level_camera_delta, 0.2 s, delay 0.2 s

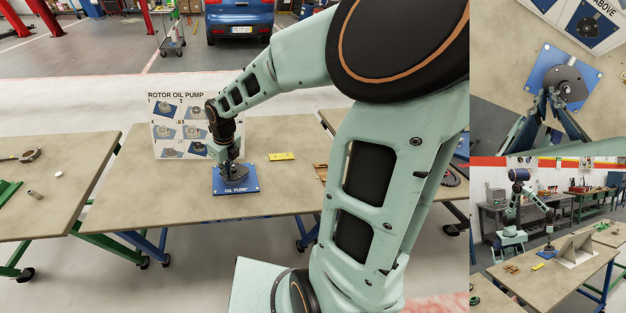R -32 519 378, 1 100 1, 68 -1 74, 9. Base. Head 12 48. Camera 601, 0 74 67, 100 0 0

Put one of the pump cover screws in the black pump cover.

R498500498499497500510 B500500500 E499500
